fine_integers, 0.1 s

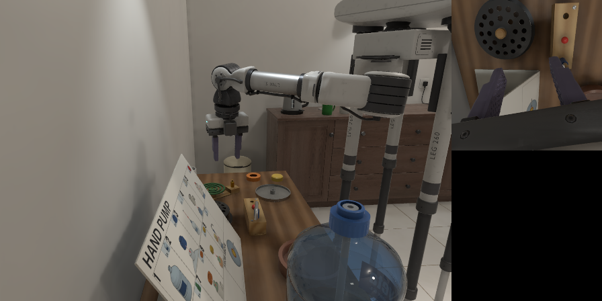R 722 -104 228, -3 -11 -99, -97 25 0, 53. Base. Camera 1105 607 504, -45 -84 -31, -88 48 -2
72177,-10412,22849,18636,-24063,1073,5252,0,0,0

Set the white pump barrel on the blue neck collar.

71943,-14513,21852,16643,-25620,786,5652,6,-17,2
